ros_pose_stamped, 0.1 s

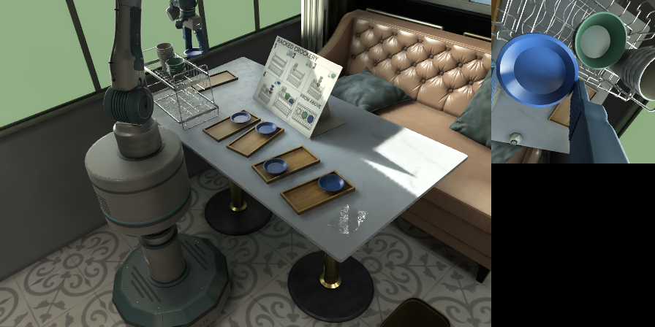R 462 304 1021, -4 13 -99, -16 98 14, 86. Base. Camera -389 -1217 1717, 46 64 -62, 78 -63 -7
pose: {position: {x: 0.4624, y: 0.3036, z: 1.0209}, orientation: {x: 0.081, y: -0.994, z: -0.067, w: 0.015}}
gripper: {position: 0.0859}
base: {forward: 0.0000, left: 0.0000, turn_left: 0.000}

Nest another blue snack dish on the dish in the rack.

pose: {position: {x: 0.4195, y: 0.2738, z: 1.0169}, orientation: {x: 0.060, y: -0.995, z: -0.077, w: 0.009}}
gripper: {position: 0.0802}
